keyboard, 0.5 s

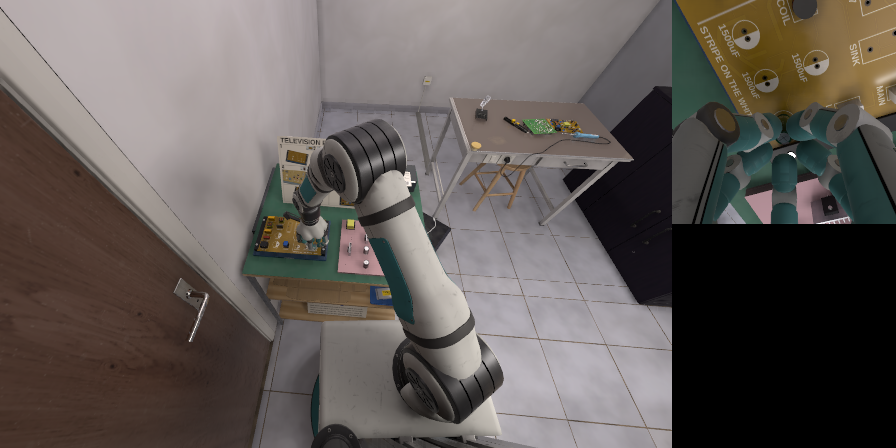R -80 827 499, 2 100 0, 98 -2 19, 18, tips 0 -16 146, 16 -5 146, 10 14 146, -10 14 146, -16 -5 146. Base. Camera 896, 0 82 58, 100 0 0

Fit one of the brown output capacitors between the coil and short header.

> d77 r21 s4
